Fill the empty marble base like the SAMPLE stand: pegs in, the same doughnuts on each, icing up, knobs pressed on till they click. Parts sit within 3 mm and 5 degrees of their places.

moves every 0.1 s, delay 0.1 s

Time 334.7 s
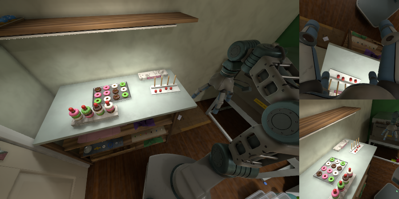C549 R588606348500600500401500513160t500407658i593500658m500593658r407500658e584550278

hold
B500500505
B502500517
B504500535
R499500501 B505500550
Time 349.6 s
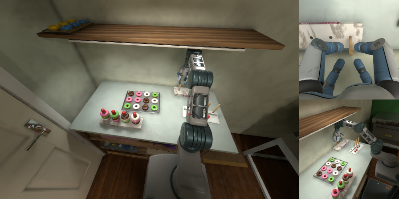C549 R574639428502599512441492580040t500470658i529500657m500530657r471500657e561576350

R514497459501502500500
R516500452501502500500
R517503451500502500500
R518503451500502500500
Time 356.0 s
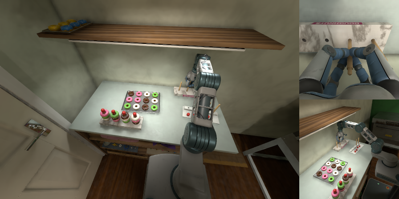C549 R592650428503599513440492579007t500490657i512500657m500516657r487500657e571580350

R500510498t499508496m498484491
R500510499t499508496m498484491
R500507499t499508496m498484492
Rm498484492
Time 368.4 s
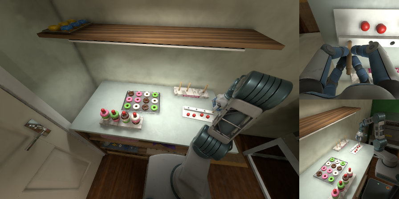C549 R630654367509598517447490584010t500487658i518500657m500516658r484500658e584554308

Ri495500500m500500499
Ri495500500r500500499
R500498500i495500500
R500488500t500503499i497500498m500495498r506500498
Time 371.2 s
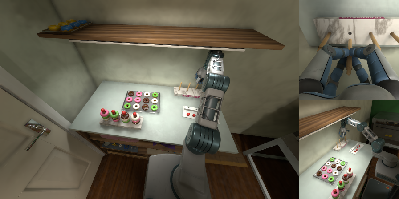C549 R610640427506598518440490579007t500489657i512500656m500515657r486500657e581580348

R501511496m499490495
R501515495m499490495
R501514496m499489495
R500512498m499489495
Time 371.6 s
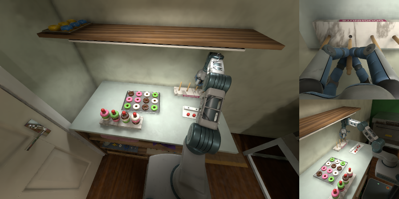C549 R610644425506598518440490579007t500489657i512500656m500515657r486500657e581579346

R500510500m498489495
R500509500m498489494
R500509500m498489494
R500508500m498489494
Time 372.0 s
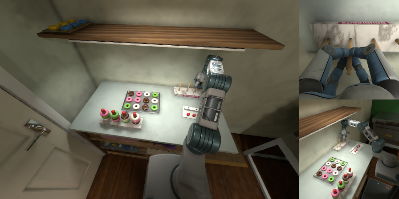C549 R610649425506598518440490579007t500489657i512500656m500515657r486500657e581578346

R500509501m498490495
R500509501m498489495
R500510500m498489495
R500509500m498489495
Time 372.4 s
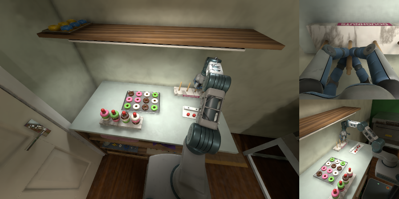C549 R610653425506598518440490579007t500489657i512500656m500515657r486500657e581579347

Rm498489494
Rm498489494
Ri491500495m498488493r513500493
Ri492500496m498489494r512500494
Rt500503498i496500498m499494497r506500497
R500502500t500499500i500500501m500500501r499500500
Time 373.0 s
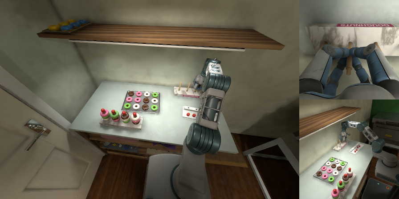C549 R610654425506598518440490579007t500489657i512500656m500515657r486500657e581580347

Rt500498500i502500500m500502500r498500500
Rt500496500i504500500m500504500r496500500
R500493500t500488500i511500499m500510499r490500499
R500478500t500477501i523500501m500522500r479500500
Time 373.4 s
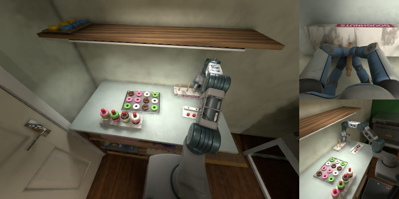C549 R610655425506598517440490579014t500485657i515500657m500519657r483500658e581580347

R500468499t500470500i532500501m500531500r470500500
R500465498t500474500i527500501m500525500r474500500
R496469491t500484500
R491476478499499499500
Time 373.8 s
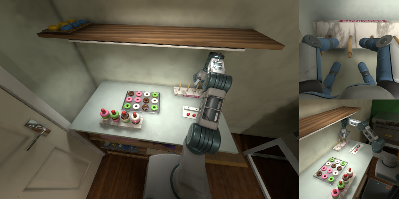C549 R610641424507598518440490579076t500453657i547500658m500548657r453500658e580578345

R483484466
R475490459
R467498461i501500500
R459506469498499501500
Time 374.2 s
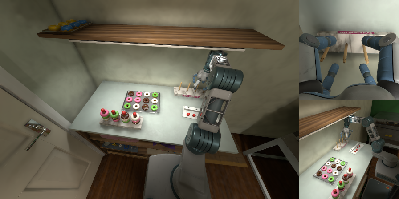C549 R602635410508598518439490579084t500449658i551500658m500552657r449500657e574563333

R452513479
R449517488498499501500
R448517493
R448516497499499501500
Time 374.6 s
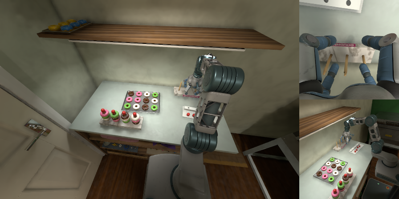C549 R582641402506598517438491578084t500449658i551500658m500552657r449500657e564556324

R448514500
R447513501499499502500
R447512502
R447511502
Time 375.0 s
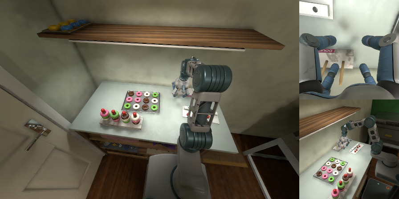C549 R562646402505599516437491577084t500449658i551500658m500552657r449500657e554555324

R447510502499499501500
R446509501
R446507502
R446506501500499501500
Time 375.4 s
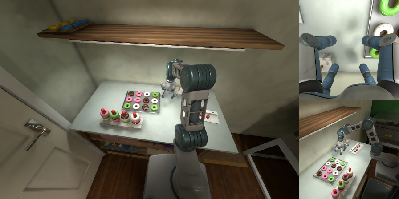C549 R536651402504599515437491577084t500449658i551500658m500552657r449500657e544556327

R446506501
R446505501500499501500
R446504500
R446504499499499501500
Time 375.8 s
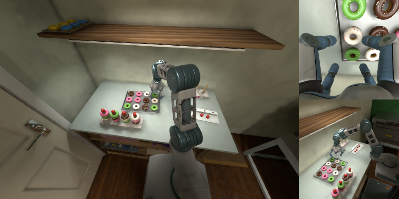C549 R512653403502599514436491576084t500449658i551500658m500552657r449500657e532559330

R453503499
R464503499
R478502500
R491501500
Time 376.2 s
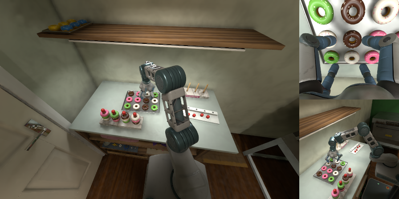C549 R495655402502599513436491576084t500449658i551500658m500552657r449500657e521562332

R498500500
hold
hold
R500511499t500505500i495500500m500495500r505500500
R500522497
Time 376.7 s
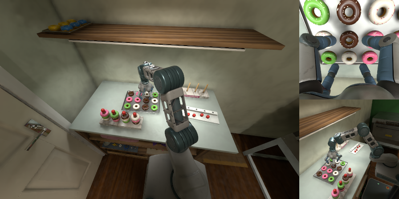C549 R493655402502599514436491576084t500449658i551500658m500552657r449500657e519563333

R500530497t500505500i495500500m500495500r505500500
R500531497t500506500i494500500m500495500r505500500
R500527498t500505500i494500500m500495500r505500500
R500519500t500506500i494500500m500495500r505500500
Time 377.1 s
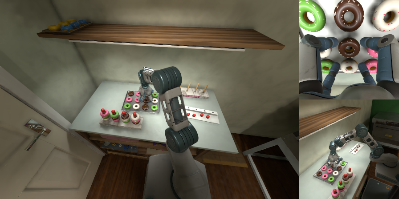C549 R493667401502599514436491576072t500455658i545500658m500546657r454500657e518565336

R500509500t500506500i494500500m500495500r505500500
Rt500506500i494500500m500495500r505500500
Rt500506500i494500500m500495500r505500500
Rt500503500i494500500m500495500r505500500
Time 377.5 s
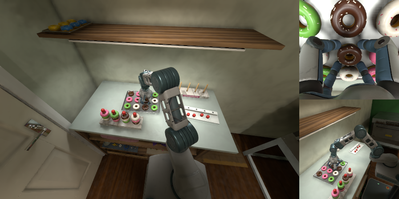C549 R493672401502599514436491576058t500463658i538500658m500540657r460500657e517567337

Rt500500499i499500500m500501500r505500500
Rt500504499i495500499m500496499r504500499
R500501500t500508497i490500496m500491497r508500497
Ri489500496m500489497r509500497
R500498500t500507498
R500486500
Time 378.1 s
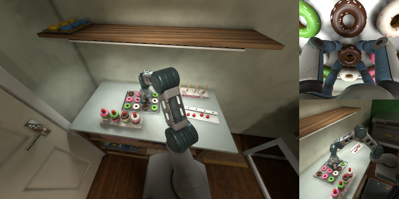C549 R493672401502599514436491576054t500466657i535500658m500539657r464500657e517567337

R502474501
R510472504
R521478509
R534482517
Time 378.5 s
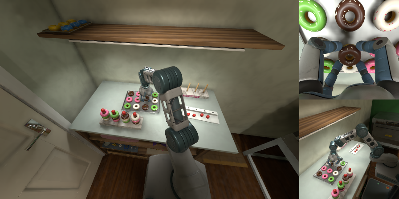C549 R494663402502599514435490576052t500466657i534500657m500538657r465500657e519564335

R543482521500501500500
R546481523
R546480524500501500500
R546480525
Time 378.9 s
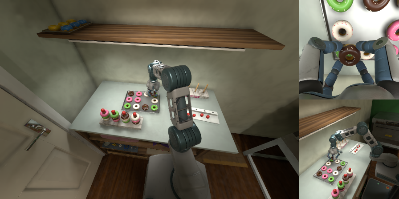C549 R511655410501599514436490576051t500467657i534500657m500537657r465500657e529564337

R545479525501501500500
R545478524
R544477524501501500500
R544477524
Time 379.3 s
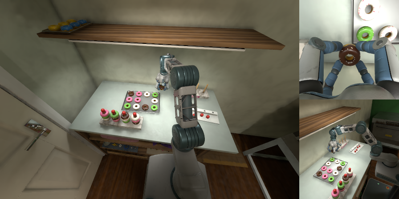C549 R528647419501599514437490577051t500467657i534500657m500537657r466500657e538566341

R544477523500501500500
R546478520500501501500
R549481516501502501500
R551489509
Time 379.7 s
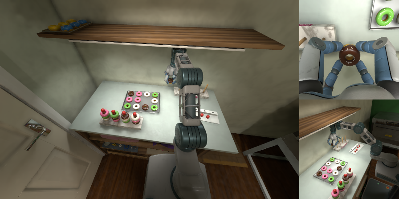C549 R550636430501599514438489578051t500467657i533500657m500537657r466500657e548573348

R549497502501501499500
R539504497
R526508495
R513506497
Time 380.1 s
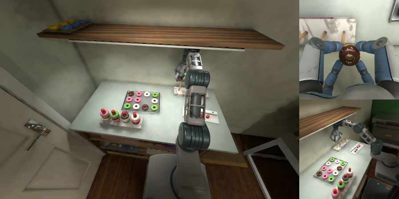C549 R569634432502599515439489579050t500467657i533500657m500537657r466500657e559577350

hold
R500500500500501499500
hold
hold
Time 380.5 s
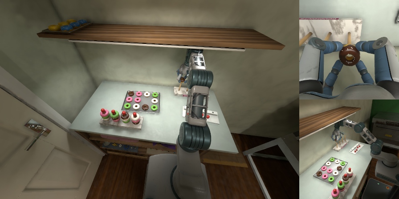C549 R573636431502599515440489579050t500467657i533500657m500537657r466500657e560576350

R500508499
R500516499
R499522499
R500527500
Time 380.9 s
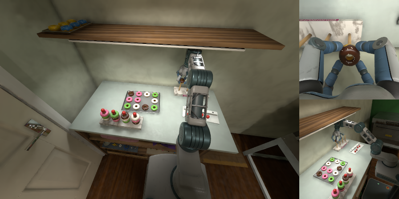C549 R573639431503599515440489579050t500467657i533500657m500537657r466500657e560575349

R500534500
R500539500499500500500
R500536500
R500530500
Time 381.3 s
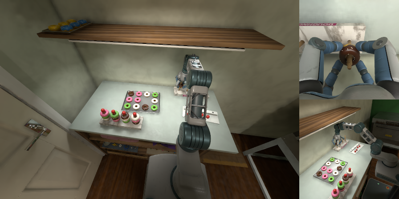C549 R573653431503599514440490579050t500467657i533500657m500537657r466500657e560577351

R500522500
R500515500
R500508500
hold
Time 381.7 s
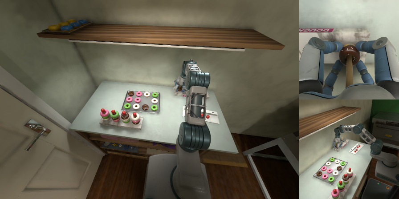C549 R573664431503599514440490579050t500467657i533500657m500537657r466500657e560580353

hold
hold
hold
hold
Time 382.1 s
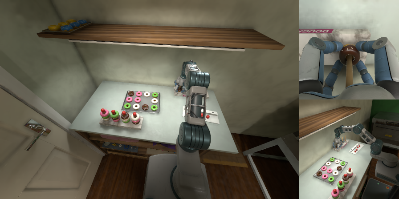C549 R573664431503599514440490579050t500467657i533500657m500537657r466500657e560580353

hold
hold
R500501500t500503499i495500498m501494498r505500498
Rt500501500i498500500m500498500r501500500
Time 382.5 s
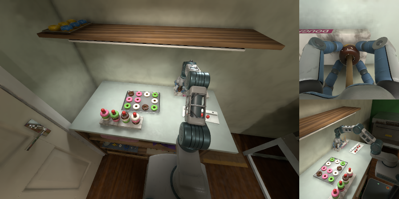C549 R573664431503599514440490579050t500467657i533500657m500537657r466500657e560580353

Rt500499500i501500500m500501500r499500500
R500498500t500497500i504500500m500504500r496500500
R500486500t500493500i506500500m500505500r495500500
R500471500t500482500i517500500m500516500r484500500
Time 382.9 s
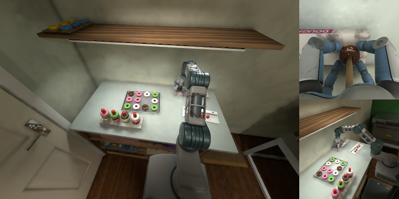C549 R573664431503599514440490579054t500465657i535500657m500539657r464500657e560580353

R500457500t500485500i514500500m500512500r487500500
R499452500t500491500i510500500m500507500
R496459499499499501500r496500500
R490470499
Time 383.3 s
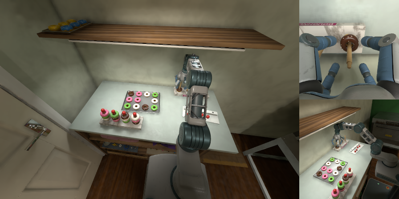C549 R573648431503599515440490579083t500449657i550500657m500551657r450500657e560576350

R476478499
R460483499
R449488497499499501500
R447495496
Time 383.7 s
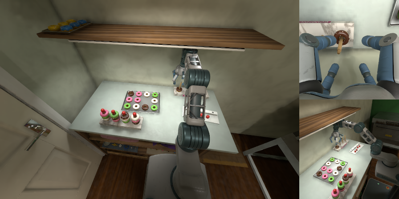C549 R563637430502599514439490579083t500449657i551500657m500551657r449500657e555574349

R448502495499499501500
R446509494499499501500
R447515494499499501500
R449518494499499501500
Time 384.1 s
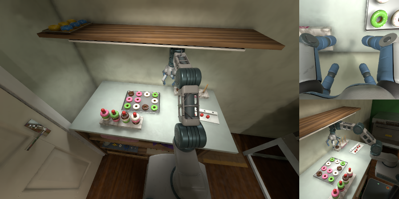C549 R540638428500599512438490578083t500449657i551500657m500551657r449500657e544572348

R449519494499499501500
R448518494499499501500
R448516494499499501500
R448514494499499501500
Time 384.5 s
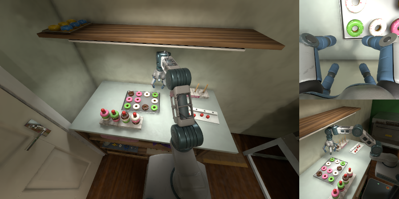C549 R517645425499599511437491577083t500449657i551500657m500551657r449500657e532573348

R447513495499499501500
R447512495499499501500
R447511495
R449510495500499501500
